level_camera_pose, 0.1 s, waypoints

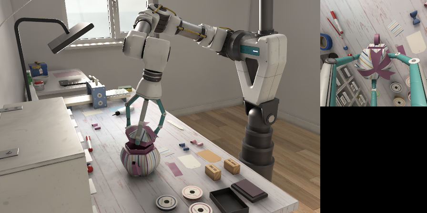R -80 389 839, -23 97 6, 79 23 -57, 89, tips 0 -50 199, 46 26 199, -44 26 199. Base. Camera 532, -1 33 95, 100 3 0
R480597460477597506579523443089t500500500i500500500m500500500 B500500500

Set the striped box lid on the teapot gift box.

R480599460485599500582513444075t500505499i491496500m509496499
